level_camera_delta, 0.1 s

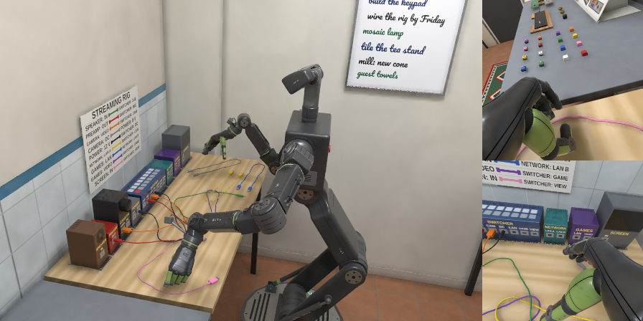R -101 846 1899, -22 88 -42, -87 2 49, 96, tips 15 -12 123, 21 106 124, 4 106 125, -13 107 122, -28 104 102. L -216 984 1138, -41 91 4, 8 0 100, 14, tips 17 -26 106, 17 -67 108, 7 -43 74, -10 -40 66, -22 -40 59. Base. Camera 1826, 2 42 91, 100 -4 0

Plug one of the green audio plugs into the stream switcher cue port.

R500500500500500500500t500500500r500500500l500500500 L503479511500514498500t500500501i500500500m500500499r500500500l500500500 B500500500
